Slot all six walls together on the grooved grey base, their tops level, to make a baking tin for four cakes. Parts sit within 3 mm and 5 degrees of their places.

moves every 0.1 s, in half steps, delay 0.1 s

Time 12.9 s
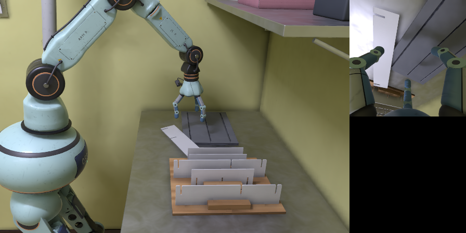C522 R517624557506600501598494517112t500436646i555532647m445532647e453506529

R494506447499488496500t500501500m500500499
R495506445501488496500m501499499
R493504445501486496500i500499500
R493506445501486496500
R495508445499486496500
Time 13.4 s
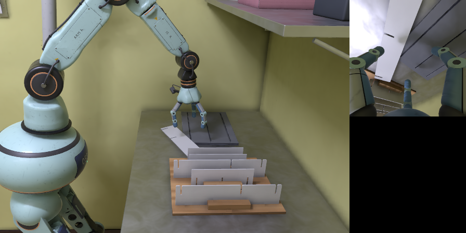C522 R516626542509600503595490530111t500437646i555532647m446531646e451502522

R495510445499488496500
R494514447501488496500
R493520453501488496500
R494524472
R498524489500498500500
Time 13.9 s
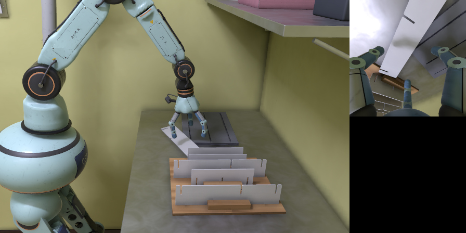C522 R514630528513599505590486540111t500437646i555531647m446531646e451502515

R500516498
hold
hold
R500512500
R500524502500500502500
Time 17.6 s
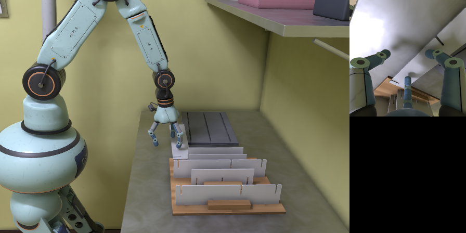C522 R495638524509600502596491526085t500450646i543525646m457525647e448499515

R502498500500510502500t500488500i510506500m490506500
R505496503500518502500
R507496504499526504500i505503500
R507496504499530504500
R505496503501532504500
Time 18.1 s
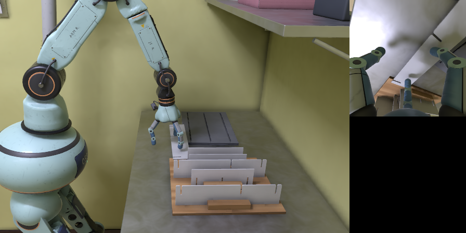C522 R496637525507600501599493514107t500438647i553530646m447531647e449499515

R508496502501532504500
R508496502501532504500
R507496504500532502500
R505498503500530502500
R505498503501532502500
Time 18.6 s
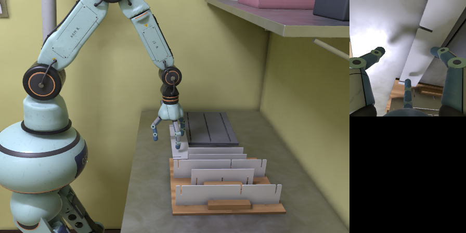C522 R497636526504600499598496483108t500438647i554531646m447531647e449500516

R508498502501532502500
R508500502501532502500
R507502504501532502500
R507502504501532502500
R507500504500532500500
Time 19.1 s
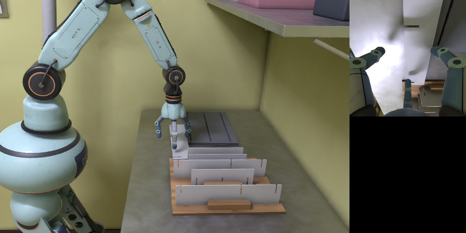C522 R499636527501600499587499451108t500438647i554531646m447531647e451502516

R506502501500532500500
R505502503502532500500
R507502504502532500500
R507504504500532500500
R505504503500528500500
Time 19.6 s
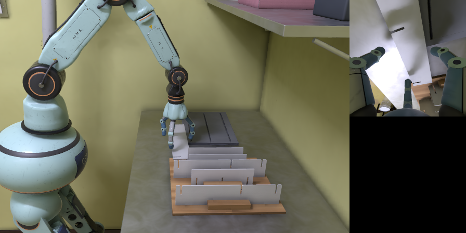C522 R501637527500600500571500429108t500438647i554531646m447531647e452503517

R504502501500522500500
R504502501500516500500
R502502500
hold
hold
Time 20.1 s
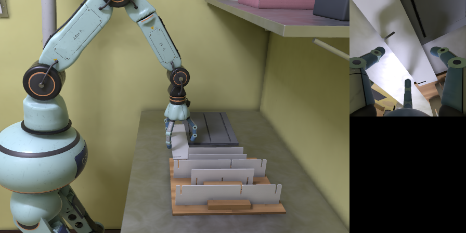C522 R502637528500600500556500417108t500438647i554531646m447531647e453503517

R498510500t500505500i496498500m503498500
R496520499
R496524499m503498500
R496520499t500506500i494497500m505497500
R492514498500498500500t500501500i499499500m501499500
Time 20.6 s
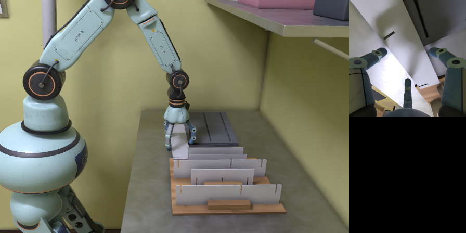C522 R502641528500600500557500418100t500443647i550529646m449530647e455505517

R486508499t500504500i491495500m509495500
R480504499500498500500t500498500i501501500m499500500
R473502500500498500500i502501500
R471500499500496500500t500497500i504502500m496503499
R469500499500496500500i502501500
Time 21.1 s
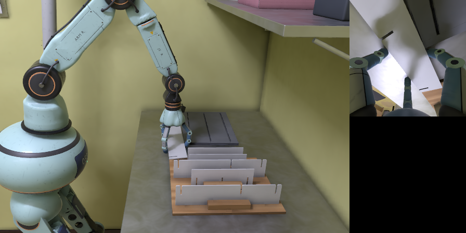C522 R497643527500600500558500418095t500444647i548528647m452527647e455505517

R463500499500494500500m499501500
R457500500500492500500
R455500500500492500500
R457500498500494500500i499499500
R455500498500496502500i498499500m500499500
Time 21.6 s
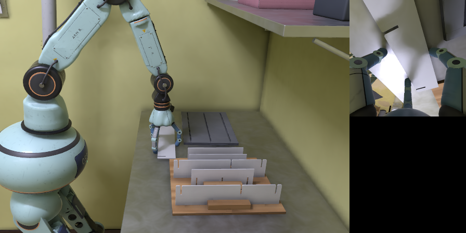C522 R487643527501600500563500422100t500443647i551529646m450529647e451501518

R451500499
R451500499
R453500499
R459502499
R469502499i498498501
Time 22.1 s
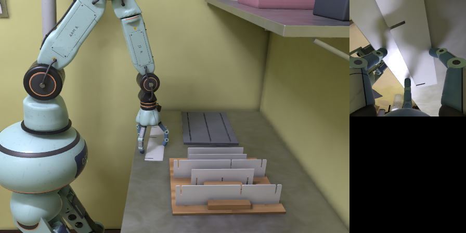C522 R474643526500600500564500423099t500443647i551530646m450528647e446498518

R482502500
Ri497498501
hold
Ri496497500
R500500500t500495500i501500500m496503500
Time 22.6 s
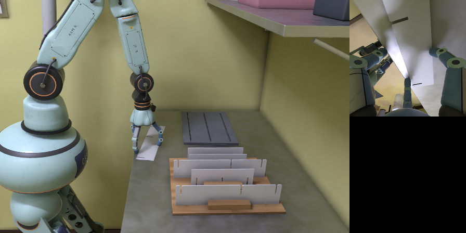C522 R470643526500600500564500423100t500443647i551530647m450528647e445497518

R500488500
R502478500500496500500i502500500
R507478506500486500500i502501500
R512484511500476500500
R515490516500472500500
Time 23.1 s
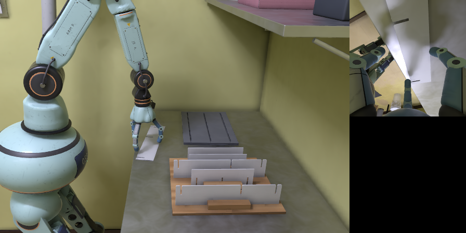C522 R470639527500600500568500426107t500438647i552530647m446531647e442495517

R517496516500468502500i501501500
R517500516500468502500
R517500516500468500500
R517500516502468500500
R514500518502468500500
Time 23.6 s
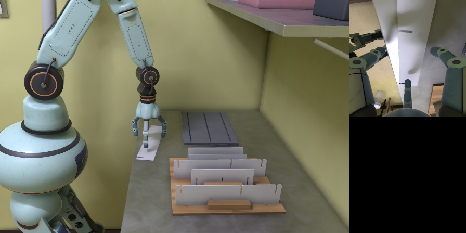C522 R475638531500600499586500449108t500438647i553531647m446531647e442495519

R516500518500468500500
R517500516500468500500
R517500516500468498500
R515500514500470498500
R512498511500476500500
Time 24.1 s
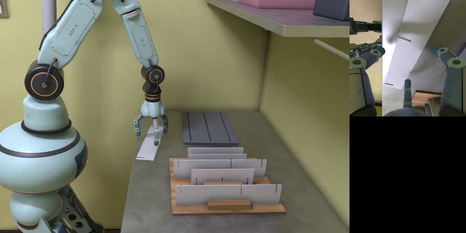C522 R479638536500600500597500477108t500438647i553531647m446531647e444497521

R508500508500484500500
R503500505500492500500
hold
R500500500
hold
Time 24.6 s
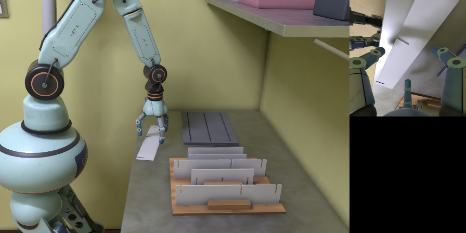C522 R481638538500600500600500491108t500438647i553531647m446531647e444498522

R500502500
R500512500
R500522498
R500524498
R500520500
R496512501
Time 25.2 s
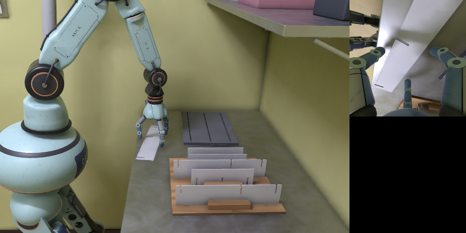C522 R481642537500600500600500491108t500438647i553531647m446531647e447500523

R494506501500496500500
R490502500500494500500
R488502499500494500500
R487502501500494500500
R487502501500492500500m501499500
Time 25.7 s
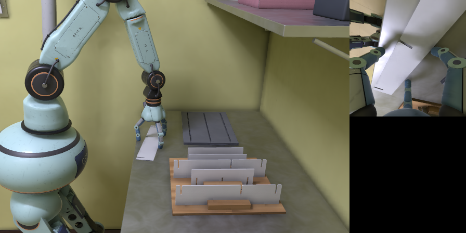C522 R479643537500600500600500494109t500438647i554532647m446532646e448500523

R488502499500492502500i500498500m501498500
R488502499500494502500
R487502501500494500500
R487502501500492500500
R487502501500492502500i499498500
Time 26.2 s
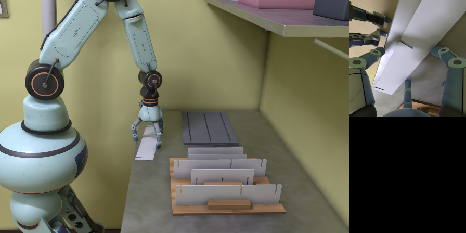C522 R476643538501600500600499501109t500438647i554532646m446531646e447499524

R485502501500494502500i499498500m501499501
R482502500500496500500
R478502499
R476502498i499498501m502497501
R476502498
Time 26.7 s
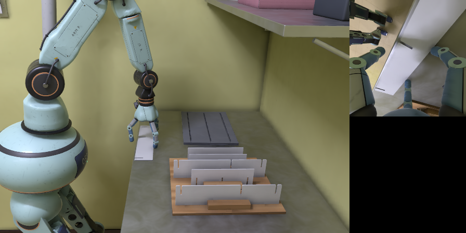C522 R472643537501600500600499505109t500438647i554531646m445532647e445499524

R480502499
R482502500m502497500
R487504501
R494504501
Rm502498500
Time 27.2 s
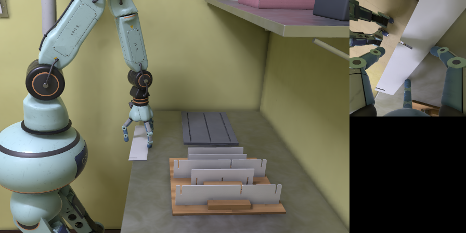C522 R467643537501600500600499505108t500438647i554531647m446531647e444497524

hold
hold
R494502499i499499500
R492502500
R490502500
R492502500
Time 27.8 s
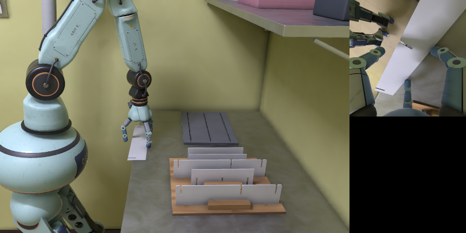C522 R466643537501600500600499505108t500438647i554531647m447530647e443497524

Rm501499500
R498502500
R498496500
R500488500i499498500
R500476500i500499500m500500501
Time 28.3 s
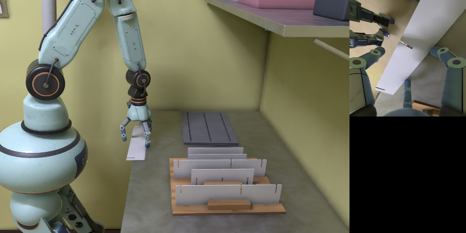C522 R465642537500600500600500505107t500438647i553531647m447530646e443497524

R500466500i500501500m499501500
R500454500
R500446500
R498454500i501500500
R498468500
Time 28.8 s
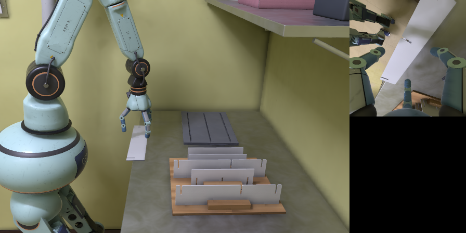C522 R465631537501600500600499505107t500438647i553531647m446531647e433490520

R500484500
hold
hold
hold
B495501500
B486502500
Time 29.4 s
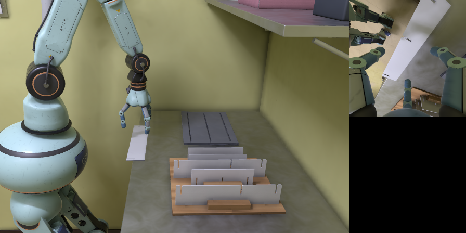C522 R465628537500600500600500505108t500438647i554531647m446531647e429488518

B475504500
B465505501
B456507501
B448508500
B443509500
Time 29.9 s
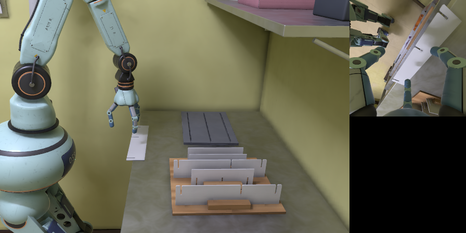C522 R451628539500600500600500505108t500438647i554531647m446531647e414488520

B439509501
B435510501
B434510501
B434510501
B436510501
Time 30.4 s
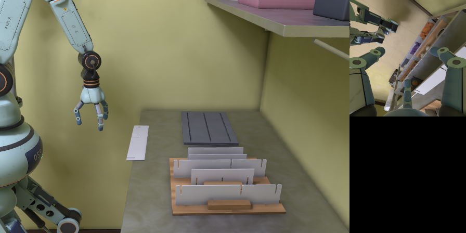C522 R416628542500600500600500505108t500438647i554531647m446531647e380488524

B439510500
B444509500
B450508501
B458506501
B467505500
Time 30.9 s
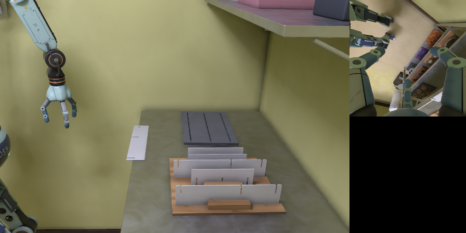C522 R383628546500600500600500506108t500438647i554531647m446531647e347488527

B477504500
B486502500
hold
hold
hold
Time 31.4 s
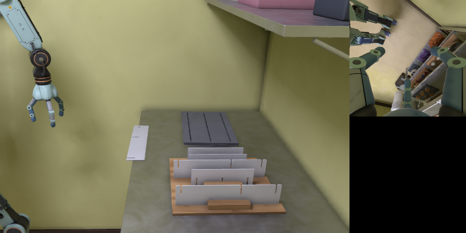C522 R372628547501600500600499506108t500438647i554531647m446531647e336488528

hold
hold
hold
hold
R514492495t500504500i497499500m503498500
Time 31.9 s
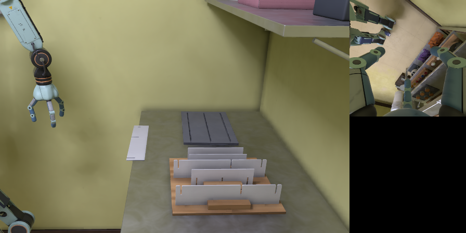C522 R372628547500600500600500506108t500438647i554531647m446531647e336488528

R527482490t500512500i490495500m511494500
R543470484500498500500i490494500
R557458477500496500500t500508500i490494500m511494500
R571450472t500504500i490494500m511494500
R579446470500496500500t500503500i490494500m510494500
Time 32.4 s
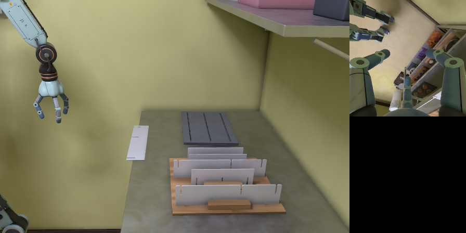C522 R381622544500600500600500507084t500450647i544525647m457525647e335487525

R582444469498496500500t500507500i489494500m510494500
R582442469498496500500t500511500i489494500m510494500
R580444468t500512500i489494500m511494500
R580444468500498500500t500512500i489494500m511494500
R571450472498496500500t500512500i490494500m509495500
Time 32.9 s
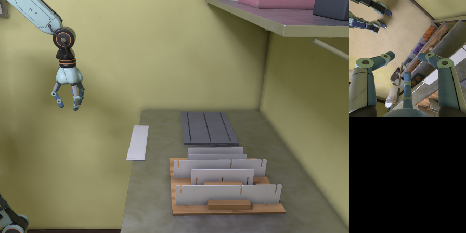C522 R403606536500600500599500510053t500462647i528516647m472516647e338488522

R559460477t500512500i495497500m505497500
R541472485t500503499i495497498m504497498
R527482490500498498500t500512495i483490491m517490492
Rt500504499i495497498m505497498
R502498499t500512496i488493494m512494494
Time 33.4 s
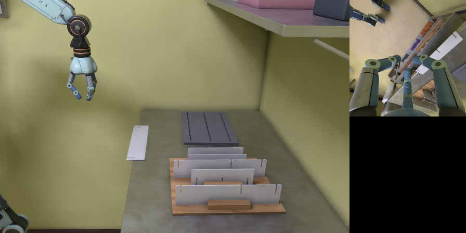C522 R418596530500600500599500513015t500479644i511506643m489506643e343491520

Rt500498502i508505504m492505504
Rt500501500i500500501m500500501
Rt500495503i510505505m491505505
R504502501500500498500
R508508502501500494500
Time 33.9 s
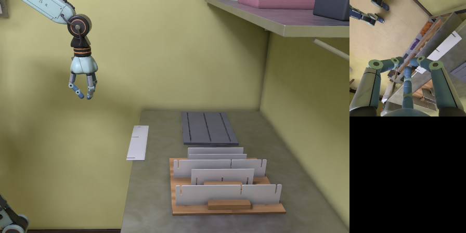C522 R418596530501600500599499513017t500481645i513507645m487508645e343491520

R516516502501500488500
R524522504503500480500
R530526505504500474500i500501500
R536528505504500468500
R538526505503500462500
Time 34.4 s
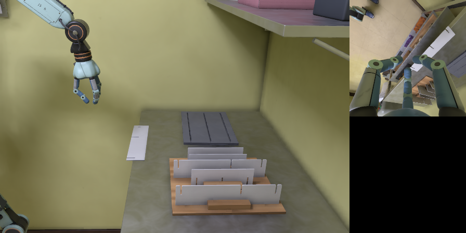C522 R425602532517598503598482513026t500479646i518510647m482510647e343491520

R538522505504500458500
R536514505507500456500
R532508504505500456500
R526498502505500454500
R519490505505500454500
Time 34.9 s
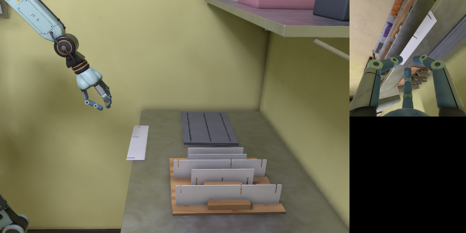C522 R435606533549587507586450511026t500479646i518511647m482510647e342490520

R512482501504500458500
R506478499504500460500
R502478500505500464500
R498478500503500470500
R496480499502500476500
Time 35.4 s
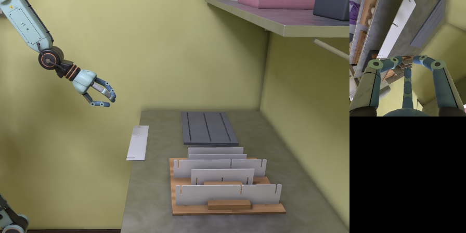C522 R439600534578562510561421508026t500479646i518511647m482510647e341490520

R496484499502500482500
R496490499500500490500
hold
hold
hold
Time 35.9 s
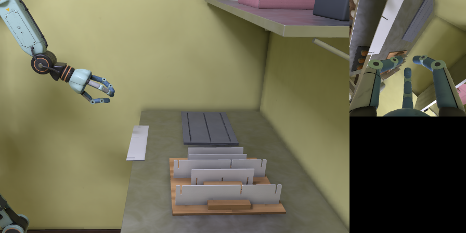C522 R438596533586550511550414507026t500479646i518511647m482510647e341490520

R506516501500502498500
R512536503501504496500
R519562505501506496500
R523582508501506494500
R527596509502508492500
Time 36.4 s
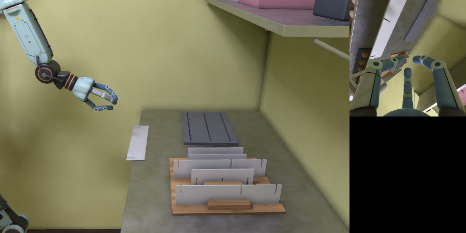C522 R441606534587548508548412505026t500479646i518511647m482510647e349495522

R527602509500508492500
R521596507499506494500
R515584506501504496500
R507560504
R502538500
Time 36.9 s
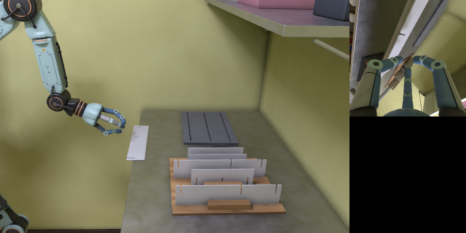C522 R447631536590543504543410501026t500479646i518511647m482510647e373517528

R498518500
hold
hold
hold
R506514499
R510526500498502500500
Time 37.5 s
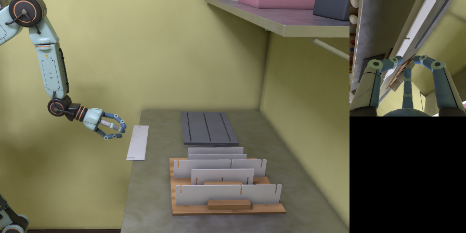C522 R447634536590543504543410501026t500479646i518511647m482510647e376521529

R514534501
R512536503
R510534502500500498500
R508526502
R506514501
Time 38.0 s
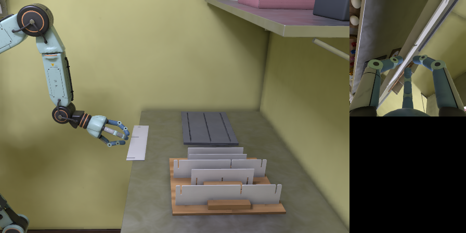C522 R450643536590543503543410502026t500479646i518511647m482510647e381530530

hold
hold
R506498499
R515498499
R518500500
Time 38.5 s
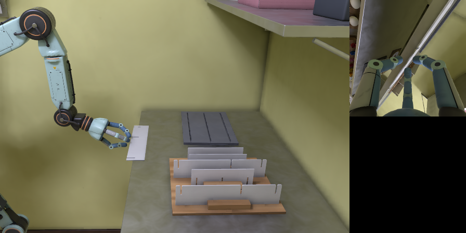C522 R452644537591542503542409502026t500479646i518511647m482510647e382532531

R518500500
R518500500
R518498500
R516498500
R515500499
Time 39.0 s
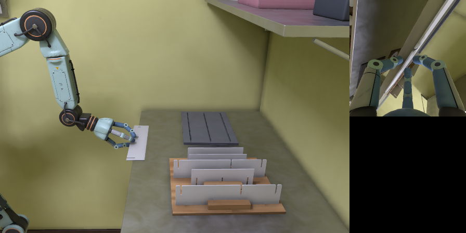C522 R457644537591542503542409502026t500479646i518511647m482510647e383533530

hold
R502500500
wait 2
Rt500505500i496497500m505497500
hold
Rt500505500i495497500m505497500
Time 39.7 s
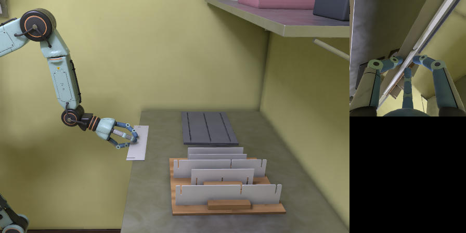C522 R458644537591542503542409502024t500480646i517510647m483510647e383533530

Rt500505500i495497500m505497500
Rt500505500i495497500m505497500
Rt500499500i495497500m505497500
Ri495497500m505497500
Ri495497499m506497499
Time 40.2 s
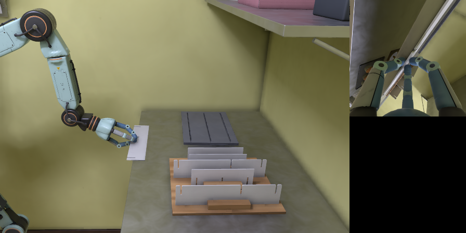C522 R458644537591542503542409502009t500486647i510506647m491505647e383533530

Ri495497499
Rt500513494i485492490m515491489
Rt500525486i472484476m528484475
Rt500532479i465480463m536479462
R500496500t500531479
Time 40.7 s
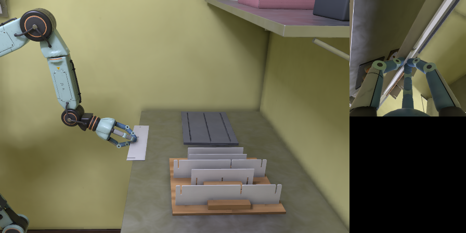C522 R458644537591542503542409502002t500486646i506503646m495503646e383533530

R500486500m534479464
R498474500
R498464500
R498450500t500526482i466480465
R500436500
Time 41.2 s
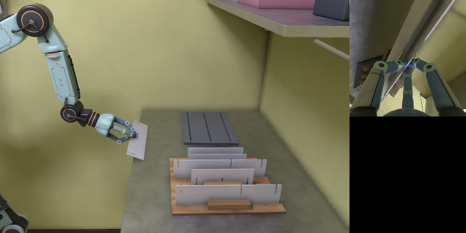C522 R458639537591542503542409502000t500490644i505503645m496503646e380528529

R500428500
R500426500
R500424500
R500426500
R500426500
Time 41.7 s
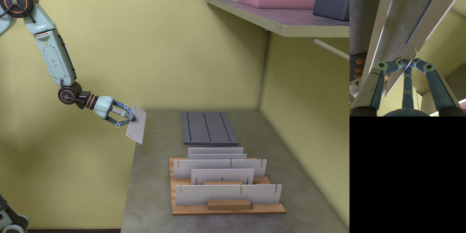C522 R458620537591542503542409502000t500491644i505503645m496503646e369512527

R498424500
R482430498500498502500
R454438493501494506500
R433454488500492508500
R425472486500490508500
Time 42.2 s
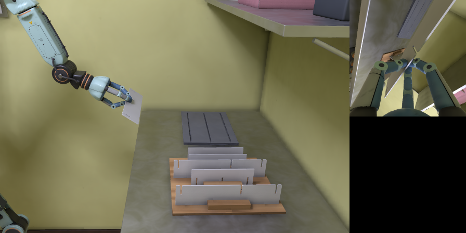C522 R451599536589545506545411503000t500491644i505503645m496503646e350495523

R435484488500490508500
R454492493499494506500
R474496496499496504500
hold
R499500498
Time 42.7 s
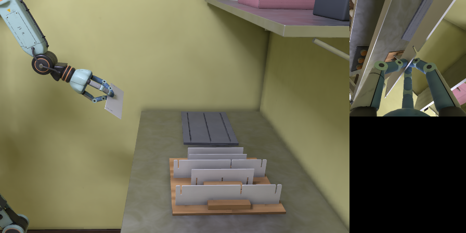C522 R438596533586550511549413506000t500491644i505503645m496503646e341490520

hold
hold
hold
R500504502499500504500
R501510502500500510500
